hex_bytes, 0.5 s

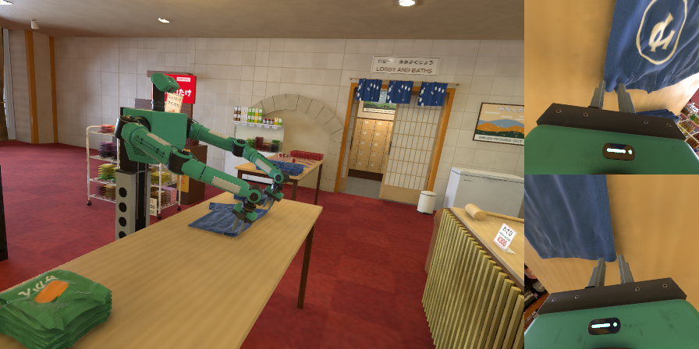R -67 550 1308, -32 94 12, 87 35 -34, 24. L 85 548 1707, -33 94 12, -87 -35 34, 24. Base. Camera 593, 2 20 98, 100 -10 0

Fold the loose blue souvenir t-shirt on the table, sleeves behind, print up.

7F36B06C36FC8097FAC0B7F494E6BB9017ED7FEB73800800800
